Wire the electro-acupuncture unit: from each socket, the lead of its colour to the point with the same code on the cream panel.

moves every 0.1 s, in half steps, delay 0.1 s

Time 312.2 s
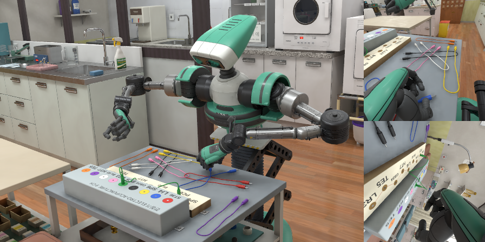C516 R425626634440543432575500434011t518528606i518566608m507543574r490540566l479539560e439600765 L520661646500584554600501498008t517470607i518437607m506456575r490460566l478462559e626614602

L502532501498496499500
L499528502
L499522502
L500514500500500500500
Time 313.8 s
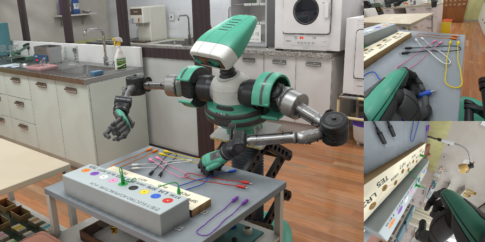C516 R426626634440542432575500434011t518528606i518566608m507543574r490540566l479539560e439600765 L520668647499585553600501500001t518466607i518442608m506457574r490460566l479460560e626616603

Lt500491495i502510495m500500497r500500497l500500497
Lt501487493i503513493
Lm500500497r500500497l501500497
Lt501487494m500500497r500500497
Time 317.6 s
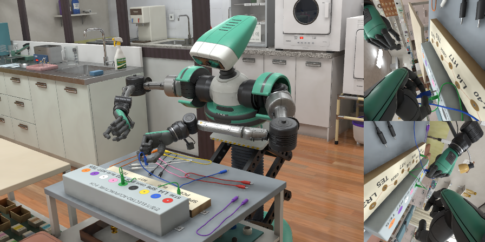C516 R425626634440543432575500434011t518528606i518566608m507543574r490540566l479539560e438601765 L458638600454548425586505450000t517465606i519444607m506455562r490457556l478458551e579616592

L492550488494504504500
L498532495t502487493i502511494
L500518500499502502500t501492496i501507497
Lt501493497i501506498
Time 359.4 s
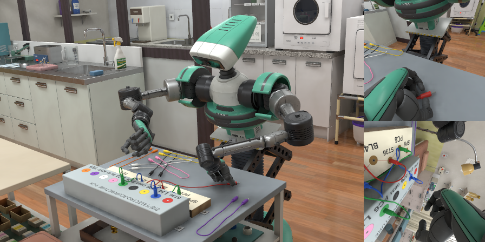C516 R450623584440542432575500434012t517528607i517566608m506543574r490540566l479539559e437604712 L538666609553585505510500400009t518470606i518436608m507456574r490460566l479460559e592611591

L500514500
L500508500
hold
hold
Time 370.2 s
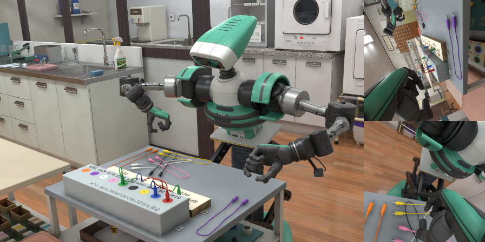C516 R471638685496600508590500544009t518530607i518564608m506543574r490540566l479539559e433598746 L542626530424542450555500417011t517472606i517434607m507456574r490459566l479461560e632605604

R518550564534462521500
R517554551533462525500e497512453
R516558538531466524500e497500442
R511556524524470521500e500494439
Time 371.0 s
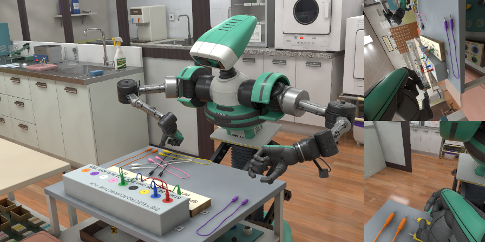C516 R475659702460585534563499577009t518530607i518564608m506543574r490540566l479539559e433600728 L544626529425542450556500417011t517472606i517434607m507456574r490459566l479461560e632605604

hold
hold
hold
R501516503e500494496
R502532505499504502500e501490492
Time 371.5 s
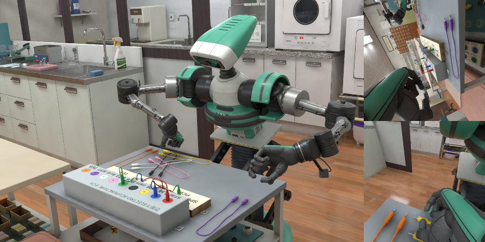C516 R475660702460585534564499577009t518530607i518564608m506543574r490540566l479539559e433599727 L545626529425543450556500417011t517472606i517434607m507456574r490459566l479461560e632605604

R504528506e501496494
R506518507
R508516508
R506514507
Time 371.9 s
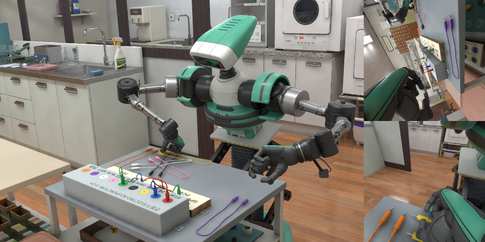C516 R476666703460585535565500576009t518530607i518564608m506543574r490540566l479539559e433599726 L545626529425543450556500417011t517472606i517434607m507456574r490459566l479461560e632605604

R504516506t499500500
R502518505
R498516504t497500500
hold
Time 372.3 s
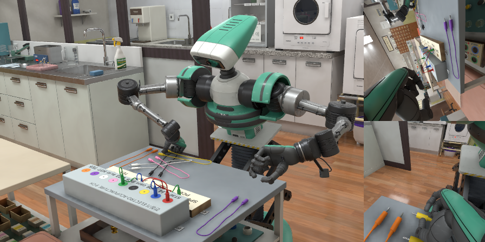C516 R477668704460585534565500576008t518531606i518564607m506543574r490540566l479539559e433600726 L545626529425542450556500417011t517472606i517434607m507456574r490459566l479461560e632605604

hold
Ri499500501l500501501
Rt499504501i500496501
hold
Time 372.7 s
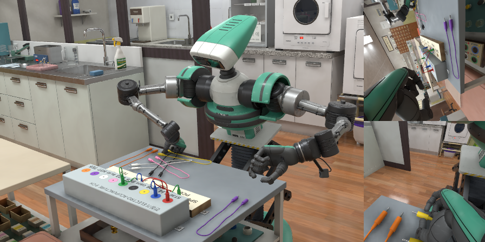C516 R477668704460585534565500576008t518531606i518564607m506543574r490540566l479539559e433600726 L545626529425542450556500417011t517472606i517434607m507456574r490459566l479461560e632605604

hold
R498506499t499503500i500496501
Ri500496501
Ri500496501
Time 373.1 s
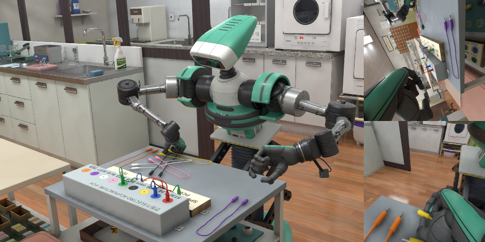C516 R477668704460585535565500576003t519534606i518560607m506543574r490540566l478540560e433600726 L545626529425542450556500417011t517472606i517434607m507456574r490459566l479461560e632605604

Rt499501499i500498499l500500499
Rt500507496i501493496m500500497r500500498l500500498
Rt500512493i502488493r500500497l501500497
Rt500513493i502488494m500500497
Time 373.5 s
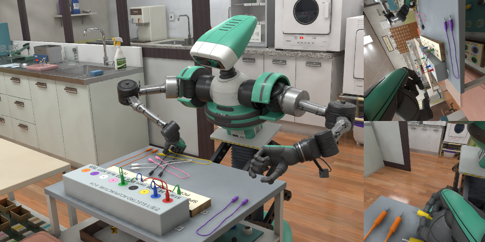C516 R477669704460585535565499576001t519535606i519558606m506543574r490540565l478540559e433600726 L545626529425542450556500417011t517472606i517434607m507456574r490459566l479461560e632605604

Rm500500497r500500497l501501497
Rm500500497r500500497
Rt501512494m500500497l500500498
Ri502488494m500500497r500501497l500500498
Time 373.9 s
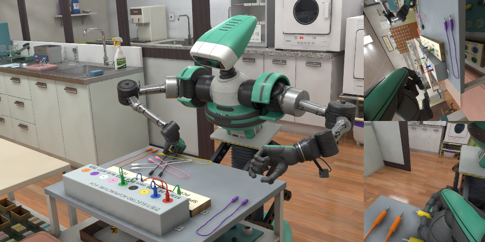C516 R477669704460585535565499576000t518536605i519558606m506543569r490540561l479540556e433600726 L545626529425542450556500417011t517472606i517434607m507456574r490459566l479461560e632605604

R497496501
R497484501m500500497r500501497l500501498
R500472500500500500500t501510495i502490495m500500497l500501498
R500464500t501506497i501493497m500500497r500501498l500501498
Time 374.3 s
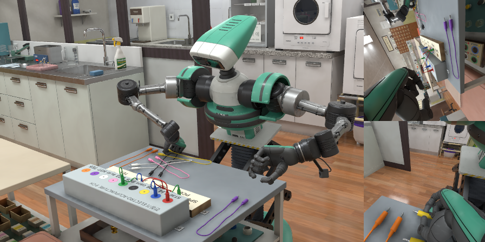C516 R477667704460585535565500576000t518536605i519557607m506543566r490541558l479541554e433600726 L545626529425543450556500417011t517472606i517434607m507456574r490459566l479461560e632605604

R500466500t501504498i501495498m500501498l500501498
R500472500r500501499
R500482500i501495497m500501499r500501499
Rt500506498i501494497
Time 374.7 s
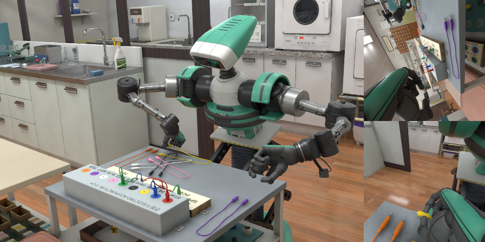C516 R477660704460585534565500576000t518536605i519557607m506544563r490542556l478542551e433597728 L545626529425542450556500417011t517472606i517434607m507456574r490459566l479461560e632605604

hold
hold
hold
hold
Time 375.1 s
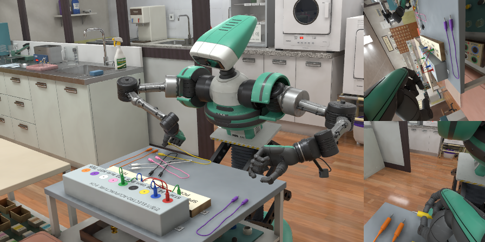C516 R477660704460585534565500576000t517536606i519557608m506545563r490542556l478542551e433597728 L545626529425542450556500417011t517472606i517434607m507456574r490459566l479461560e632605604

hold
hold
R500486500500506500500e499488506
R499468502500512500500e499480517
R496440505500522500500e500474535
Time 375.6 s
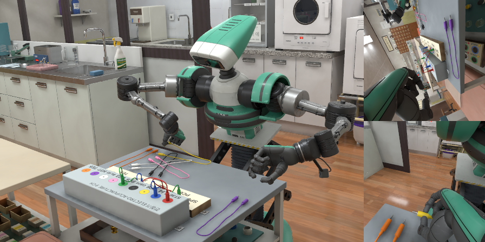C516 R477658704461585536567500574000t517536606i519557608m506545563r490542556l478542551e433596728 L544626529425543450556500417011t517472606i517434607m507456574r490459566l479461560e632605604

R495416507500530500500e499468552
R492398508500538500500t502506497i501493497e502468562
R495388507500544500500t502508496i501492496e504470565
R498392506500550500500t502509495i502490495e510470563
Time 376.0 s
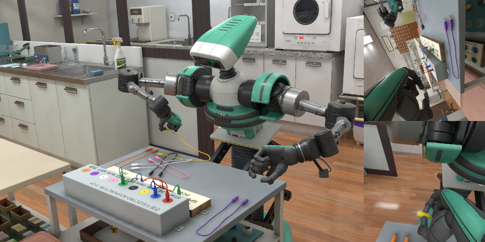C516 R476639706471585543583500556000t518536606i519557608m506545562r490543556l478542551e433590738 L545626529425543450556500417011t517472606i517434607m507456574r490459566l479461560e632605604

R503402503500552500500t502511495i502489494
R508414501503552499500t502512494i502488493
R511422500503554499500t501514493i501487492
R512424498502556501500
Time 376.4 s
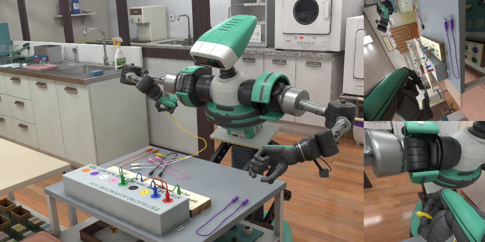C516 R478619706489585551598499521000t518536606i519557608m506545562r490543556l478542551e435585751 L545626529425542450556500417011t517472606i517434607m507456574r490459566l479461560e632605604

R513426499502556501500t502514492
R514426497501554498500
R515424496501554498500e516494539
R512428492500548500500e511496529
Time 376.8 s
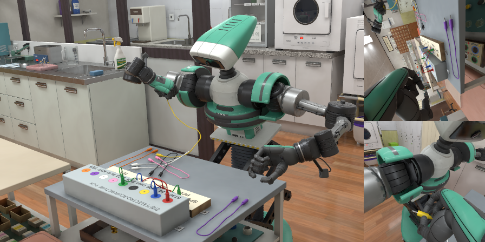C516 R481602705511585551598499480000t518536606i519557608m506545562r490543556l478542551e438584760 L545626529425542450556500417011t517472606i517434607m507456574r490459566l479461560e632605604

R512432488500544500500e500514509
R513432484501544498500e492526494
R515422480503548499500e492516492
R518414479502554501500e499496497
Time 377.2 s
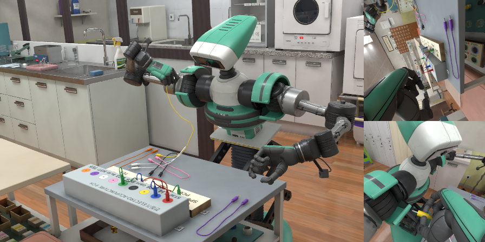C516 R485587702528585545586499448000t518536606i519557608m506545562r490543556l478542551e439587763 L544626529425543450556500417011t517472606i517434607m507456574r490459566l479461560e632605604

R520412480500556500500e504482500
R518412479500556500500e506474501
R518412477501556498500e506470496
R518410477501556498500e509462495
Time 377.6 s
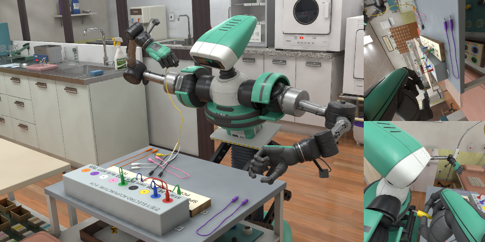C516 R489568697543585531558500418000t518536606i519557608m506545562r490543556l478542551e439584763 L545626529425543450556500417011t517472606i517434607m507456574r490459566l479461560e632605604

R520412480500556500500e508460491
R523412477500554500500e506458476
R525416472500550500500e504454460
R530420461500544500500e504450441
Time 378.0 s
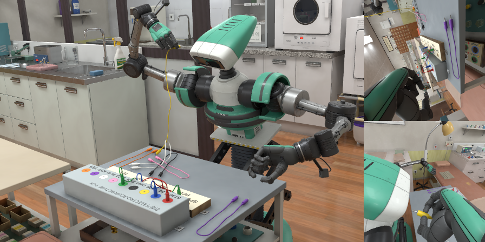C516 R494549691552585511521500402000t518536606i519557608m506545562r490543556l478542551e441575759 L545626529425542450556500417011t517472606i517434607m507456574r490459566l479461560e632605604

R539426445501536498500e509442428
R548434429501528498500e521436422
R554442415500522500500e527438412
R560456406500516500500e535444415
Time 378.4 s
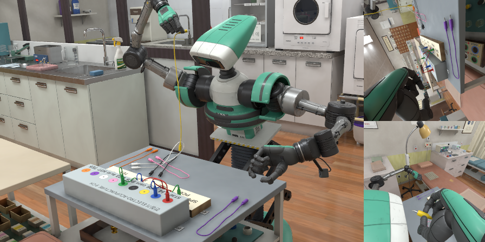C516 R502533678553585499496501400000t518536606i519557608m506545562r490543556l478542551e443562745 L544626529425543450556500417011t517472606i517434607m507456574r490459566l479461560e632605604

R564472403500510500500e539450425
R566492402498506499500e540460432
R570506399e539470434
R569520397e538478433
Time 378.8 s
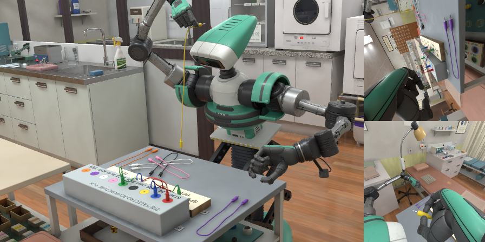C516 R516528657553585495490501401000t518536606i519557608m506545562r490543556l478542551e452551727 L545626529425543450556500417011t517472606i517434607m507456574r490459566l479461560e632605604

R567526396e539484434
R562538403500500500500e536492437
R550554410501500503500e527502442
R532572420500498509500e516510453
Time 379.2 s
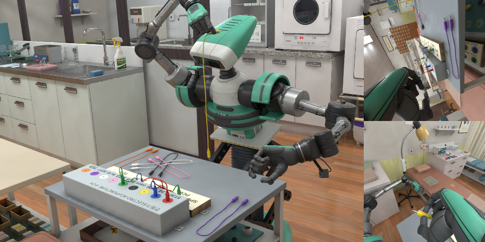C516 R530535635553585496490501401000t518537606i519557608m506545562r490543556l478542551e460547713 L545626529425543450556500417011t517472606i517434607m507456574r490459566l479461560e632605604

R512592431499494517500e503520462
R496604439498490525500e498522469
R483604445496488533500e499520471
R475602448498486540500e504518471
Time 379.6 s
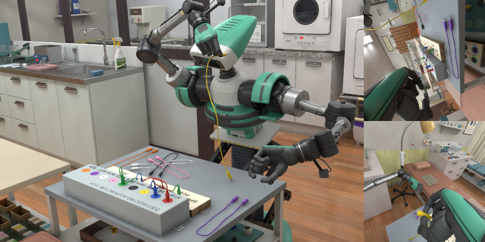C516 R532555621540592498495499400000t518536606i519557608m506545562r490543556l478542551e463550704 L544626529425543450556500417011t517472606i517434607m507456574r490459566l479461560e632605604

R471600446495484546500e510512472
R471598442494484550500
R469596441493484551500
R467596440492484553500
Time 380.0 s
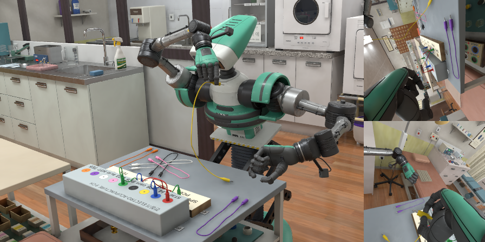C516 R525577608507600497508497400000t518536606i519557608m506545562r490543556l478542551e465553697 L545626529425542450556500417011t517472606i517434607m507456574r490459566l479461560e632605604

R465594439490484552500e521510472
R465594439488484552500e522508475
R463592438487484551500t503513493i502486491e522514470
R462592436483484549500e520518469
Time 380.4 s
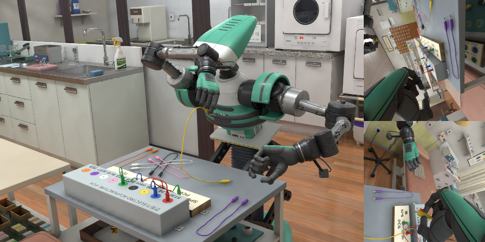C516 R516598595470595489522496402000t518536606i519557608m506545562r490543556l478542551e469556690 L545626529425543450556500417011t517472606i517434607m507456574r490459566l479461560e632605604

R459594434482484547500e512538462
R457594433480486546500e496570455
R455598433480486546500e486602448
R457598433478486545500e485618454
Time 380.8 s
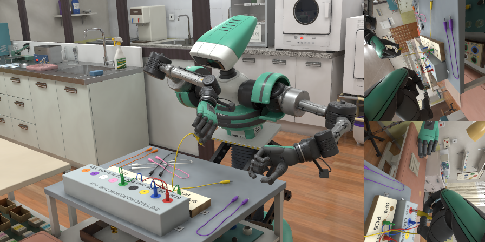C516 R506617580442576473535493407000t519536606i520557608m506545562r490543556l478542551e472565682 L545626529425543450556500417011t517472606i517434607m507456574r490459566l479461560e632605604

R461602439475488543500e487628464
R464600447476488540500e494630473
R468596458479490532500e497626486
R474582469485494524500e502608496
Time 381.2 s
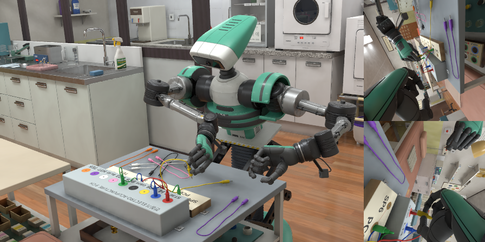C516 R498638567426551456546491412000t519536606i520557608m506545562r490543556l478542551e470591673 L545626528425543450556500417011t517472606i517434607m507456574r490459566l479461560e632605604

R482562481490496513500e504582502
R488542488495498507500e505556504
R492522494t502512494i501487492e502534505
R498512499t501508496i500491494r499501499e501520503
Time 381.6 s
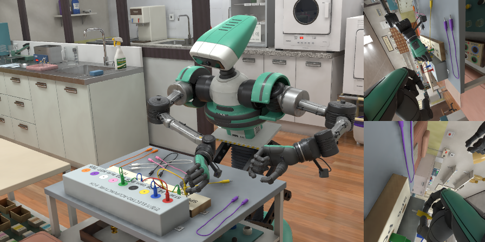C516 R494649562422541452549491413000t519536606i520557608m506545562r490543556l478542551e470609673 L545626529425542450556500417011t517472606i517434607m507456574r490459566l479461560e632605604

Rt501506498i500493496
Rr500501500
hold
hold
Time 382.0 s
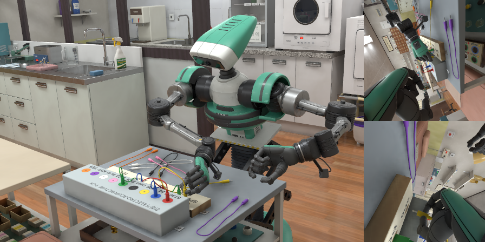C516 R494650562423541452549490413000t519536607i519557608m506545562r490543556l478542551e471612673 L545626529425543450556500417011t517472606i517434607m507456574r490459566l479461560e632605604

hold
R500502500506500501500
R503506499514500504500e508506497
R505510498515500505500
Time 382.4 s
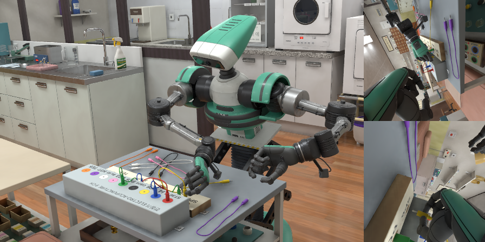C516 R494651562422542453549493413000t519536607i519557608m506545562r490543556l478542551e471611673 L545626529425543450556500417011t517472606i517434607m507456574r490459566l479461560e632605604

R503514499512500503500e512514497
R502512501506500502500e508518501
R500510500e506520502
R500510500e504518502
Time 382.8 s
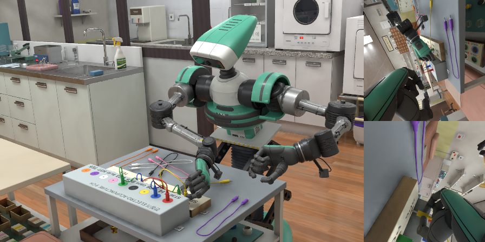C516 R495653562421543456549501413000t519536607i519557608m506545562r490543556l478542551e473614673 L545626529425542450556500417011t517472606i517434607m507456574r490459566l479461560e632605604

R500506500500500500500e501516503
R499504502e501512503
Rt501508496i501492495
Rt502509495i502491494
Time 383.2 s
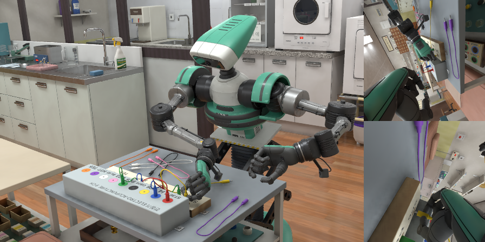C516 R495654562421543456549501413000t518536607i519557608m506545562r490543556l478542551e474617673 L545626529425542450556500417011t517472606i517434607m507456574r490459566l479461560e632605604

Rt502508496i502492495
Rt502509496i502491494
Rt501510495i501489493
Rt502512494i502488492
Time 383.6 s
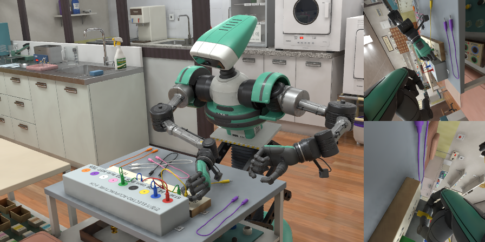C516 R495654562421543456549501413000t519536606i519557608m506545562r490543556l478542551e474618673 L545626529425543450556500417011t517472606i517434607m507456574r490459566l479461560e632605604

Rt502513494i503487492
Rt502514493
R500504500t503520488i505481486
R500510500t503521487i505480485e504512502
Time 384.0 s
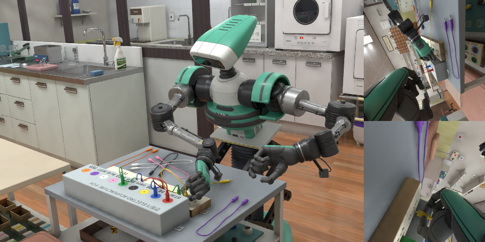C516 R495654562421543456549501413000t518536606i518557608m506545562r490543556l478542551e474618673 L545626529425542450556500417011t517472606i517434607m507456574r490459566l479461560e632605604

R502516501t503521486e505520504
R499518502i505479484e505524504
R499524502e502522505
R497528503
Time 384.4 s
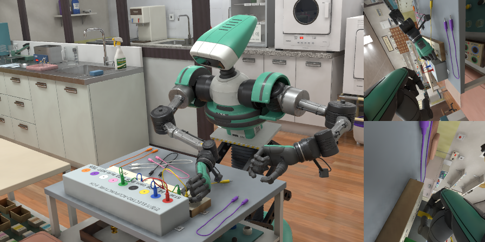C516 R495656562421543456549500413000t517537606i518557608m506545562r490543556l478542551e474621674 L545626529425542450556500417011t517472606i517434607m507456574r490459566l479461560e632605604

R498528504
R498524504
hold
R499520502
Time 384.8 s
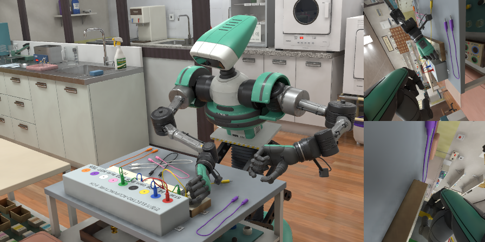C516 R495658562421542455549499413000t515537605i518558608m506545562r490543556l478542551e475622674 L545626529425542450556500417011t517472606i517434607m507456574r490459566l479461560e632605604

R499512502
R500504500
R500500500
hold
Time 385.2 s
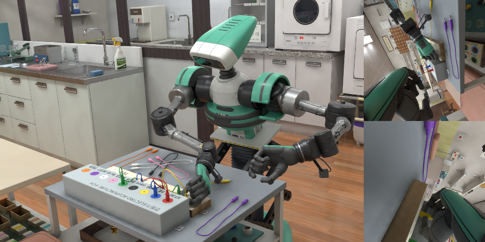C516 R495658562421543456549500413000t516537606i518557608m506545562r490543556l478542551e474622674 L545626529425543450556500417011t517472606i517434607m507456574r490459566l479461560e632605604

hold
hold
hold
L499496506504494495500
L500492515508488491500
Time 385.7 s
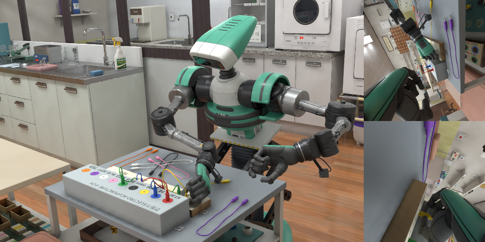C516 R495657562421543456549500413000t516537606i518557608m506545562r490543556l478542551e474622674 L545626529426544449557500418011t517472606i517434607m507456574r490459566l479461560e632605604

L503482528514476482500
Rt504521486i505479485 L506476537521466476500
L504474545524462475500
L503474547527462477500
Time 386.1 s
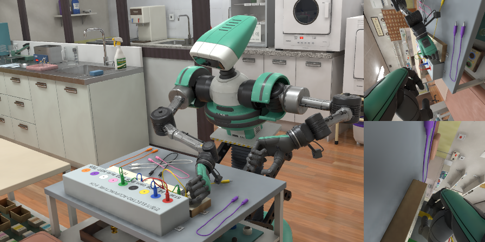C516 R495657562421543456549500413000t516537606i518557608m506545562r490543556l478542551e474622674 L546623535443559442571500430011t517472606i517434607m507456574r490459566l479461560e638600609

L505472548531460479500
L505470548533460479500
L505470548534458482500
L506472546535458485500
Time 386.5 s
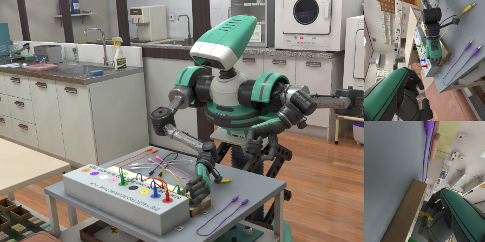C516 R495657562421543456549500413000t516537606i518557608m506545562r490543556l478542551e475622674 L548617545471578445589500454011t517472606i517434607m507456574r490459566l479461560e642595613

L509474545535458489500
L508474543536460492500
L507474540538460493500
L507476540539460495500
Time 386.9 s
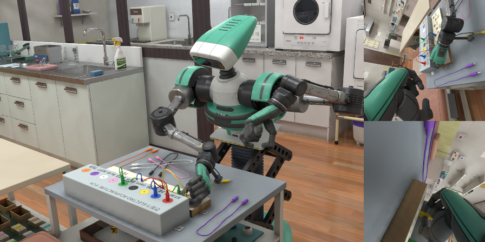C516 R495657562421543456549500413000t516537606i518557608m506545562r490543556l478542551e475622674 L551612555493592462598501482011t517472606i517434607m507456574r490459566l479461560e642595613

L508478536539458500500
L507480534539458501500
L507482529536460503500
L508486523533464505500
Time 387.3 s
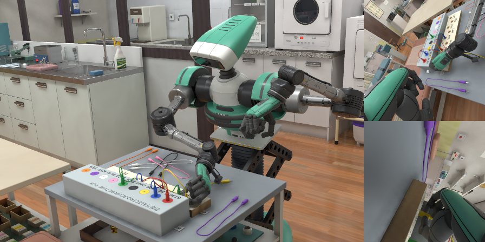C516 R495657562421543456549500413000t516537606i518557608m506545562r490543556l478542551e475622674 L553608564501599489599501513011t517472606i517434607m507456574r490459566l479461560e640596611

L506490516525472507500
L504494511517482505500
L500496504510492502500
hold
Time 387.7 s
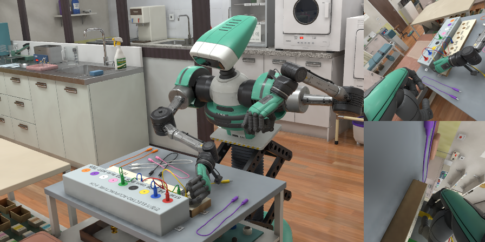C516 R495657562421543456549500413000t516537606i518557608m506545562r490543556l478542551e474622674 L554606568498600505595500531011t517472606i517434607m507456574r490459566l479461560e641594612

L500500500
hold
Rt503516490i504483489 Lt500498500i500502500
Rt501506497i501494497 Lt501496499i501504499l500500499
Rt500499500i500501500 Lt500498500i500502500l500501500
